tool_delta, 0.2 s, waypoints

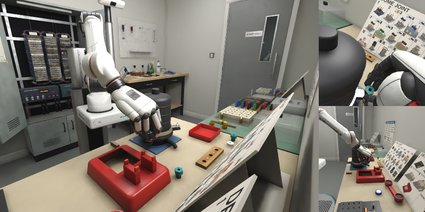R -42 272 565, 13 97 22, 85 1 -52, 18, tips 22 48 176, 34 87 179, 9 87 178, -14 57 86, -30 57 77. Base. Camera 361, 0 29 96, 100 -1 0

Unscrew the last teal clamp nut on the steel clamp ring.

R500501500511501458485t501512496i498491497m500494498r500501496l500501497 B500500500
